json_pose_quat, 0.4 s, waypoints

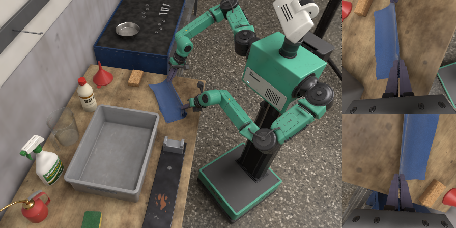R 293 -467 39, 34 -9 -94, 91 -23 35, 2. L 348 -253 44, 14 -60 -79, -91 24 -35, 2. Camera 933 463 1116, -37 -52 -77, -83 56 2
{"right": {"position": [0.293, -0.467, 0.039], "rotation": [0.142, 0.777, 0.603, 0.109], "gripper": 0.002}, "left": {"position": [0.348, -0.253, 0.044], "rotation": [0.118, 0.535, -0.779, 0.305], "gripper": 0.002}}

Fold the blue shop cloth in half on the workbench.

{"right": {"position": [0.282, -0.464, 0.028], "rotation": [0.139, 0.778, 0.604, 0.104], "gripper": 0.025}, "left": {"position": [0.336, -0.250, 0.032], "rotation": [0.116, 0.539, -0.777, 0.304], "gripper": 0.025}}
